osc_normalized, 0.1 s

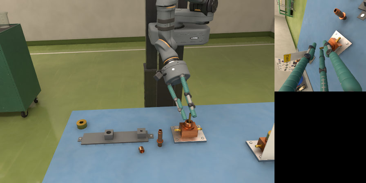R 553 -1 103, 74 21 -64, -8 -91 -40, 30. Base. Camera 1147 -201 554, -86 1 -50, 4 100 -3

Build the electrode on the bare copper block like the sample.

[0.000, 0.000, 0.000, 0.000, 0.000, 0.000, 0.53, 0.000, 0.000, 0.000]
